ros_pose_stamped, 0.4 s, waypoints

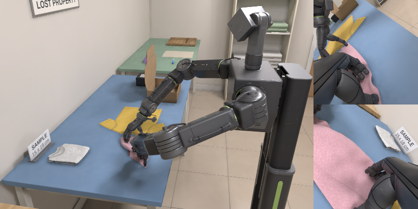R 598 -148 12, 2 1 -100, 79 62 2, 77, tips 13 -4 103, 18 85 106, 3 87 105, -11 87 103, -23 85 87. L 495 41 13, 1 -3 -100, -16 99 -3, 40, tips 13 -14 104, 18 -68 106, 3 -65 105, -11 -61 102, -23 -63 92. Base. Camera 247 1091 821, 16 -89 -42, -98 -17 -1
right_pose: {position: {x: 0.5980, y: -0.1476, z: 0.0119}, orientation: {x: 0.439, y: 0.899, z: 0.008, w: 0.006}}
right_gripper: {position: 0.0773}
right_thumb: {thumb_x: 0.0130, thumb_y: -0.0038, thumb_z: 0.1034}
right_index: {index_x: 0.0178, index_y: 0.0853, index_z: 0.1055}
right_middle: {middle_x: 0.0033, middle_y: 0.0868, middle_z: 0.1054}
right_ring: {ring_x: -0.0108, ring_y: 0.0869, ring_z: 0.1027}
right_little: {little_x: -0.0231, little_y: 0.0848, little_z: 0.0875}
left_pose: {position: {x: 0.4954, y: 0.0411, z: 0.0128}, orientation: {x: -0.082, y: 0.997, z: -0.013, w: 0.002}}
left_gripper: {position: 0.0400}
left_thumb: {thumb_x: 0.0125, thumb_y: -0.0141, thumb_z: 0.1042}
left_index: {index_x: 0.0176, index_y: -0.0682, index_z: 0.1057}
left_middle: {middle_x: 0.0033, middle_y: -0.0652, middle_z: 0.1052}
left_ring: {ring_x: -0.0108, ring_y: -0.0613, ring_z: 0.1022}
left_little: {little_x: -0.0234, little_y: -0.0631, little_z: 0.0915}
base: {forward: 0.0000, left: 0.0000, turn_left: 0.000}

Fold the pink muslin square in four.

right_pose: {position: {x: 0.5980, y: -0.1476, z: 0.0159}, orientation: {x: 0.438, y: 0.899, z: 0.010, w: 0.007}}
right_gripper: {position: 0.0768}
right_thumb: {thumb_x: 0.0118, thumb_y: -0.0027, thumb_z: 0.1035}
right_index: {index_x: 0.0178, index_y: 0.0869, index_z: 0.1055}
right_middle: {middle_x: 0.0033, middle_y: 0.0863, middle_z: 0.1055}
right_ring: {ring_x: -0.0108, ring_y: 0.0872, ring_z: 0.1026}
right_little: {little_x: -0.0232, little_y: 0.0861, little_z: 0.0872}
left_pose: {position: {x: 0.4954, y: 0.0411, z: 0.0168}, orientation: {x: -0.082, y: 0.997, z: -0.014, w: 0.001}}
left_gripper: {position: 0.0393}
left_thumb: {thumb_x: 0.0133, thumb_y: -0.0145, thumb_z: 0.1043}
left_index: {index_x: 0.0177, index_y: -0.0675, index_z: 0.1057}
left_middle: {middle_x: 0.0033, middle_y: -0.0653, middle_z: 0.1050}
left_ring: {ring_x: -0.0108, ring_y: -0.0612, ring_z: 0.1022}
left_little: {little_x: -0.0234, little_y: -0.0625, little_z: 0.0915}
base: {forward: 0.0001, left: 0.0006, turn_left: 0.000}
